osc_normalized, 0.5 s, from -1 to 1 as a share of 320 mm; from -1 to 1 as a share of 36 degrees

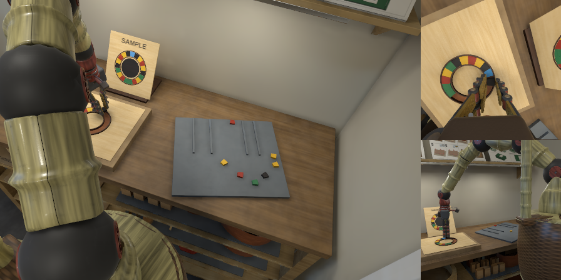R 528 506 952, 10 -1 -99, 99 -14 10, 21. Base. Camera -10 -185 1768, 60 24 -76, 49 -86 11

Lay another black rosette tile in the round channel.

[-0.001, -0.003, -0.023, 0.000, 0.000, 0.000, 0.75, 0.000, 0.000, 0.000]
